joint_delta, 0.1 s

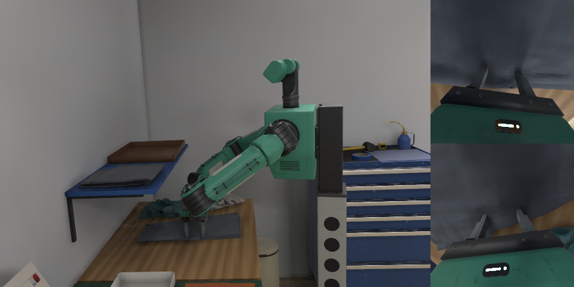R joints 64 23 -94 91 65 -77 -30, 537 -49 16, 0 0 -100, 98 21 0, 64. L joints 56 37 -87 104 59 -79 -8, 492 143 16, 0 -1 -100, -98 -21 0, 64. Torso joints 685. Base. Camera -119 1774 753, 28 -94 -18, -96 -28 -5

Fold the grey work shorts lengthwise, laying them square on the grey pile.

R498499499497499502499497 L498499499497499502499497 T499 B500500500
